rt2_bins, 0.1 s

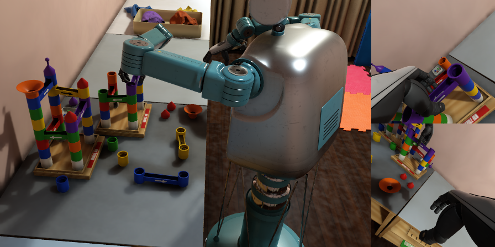R 460 -251 899, 0 0 -100, 87 50 0, 57, tips 15 11 124, 21 82 126, 4 83 126. L 593 129 940, 0 0 -100, -81 -58 0, 37, tips 16 -20 125, 24 -72 126, 4 -72 125. Base. Camera -381 1066 1663, 50 -66 -57, -78 -63 4

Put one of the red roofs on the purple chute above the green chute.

0 128 128 128 128 128 128 103 128 128 128 128 128 128 128 128 128 127 127 137 128 128 128 101 128 128 128 127 128 128 128 128 128 128 128 128
